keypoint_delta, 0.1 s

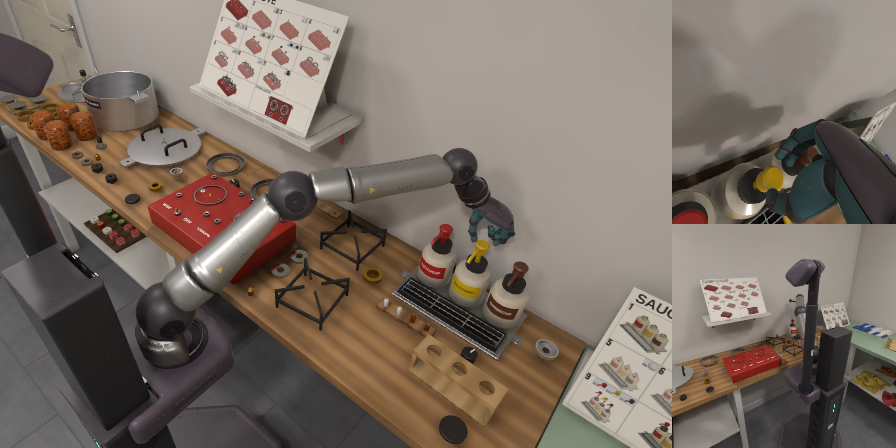R 396 728 819, 0 100 0, 100 0 -4, 35, tips 15 21 124, 24 72 125, 7 72 125, -10 41 66, -21 39 59. Base. Camera 942, 3 65 76, 100 -5 0

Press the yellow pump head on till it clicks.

R500500500507500500494500500t500503500i500495500m500495500r500500501l500500501
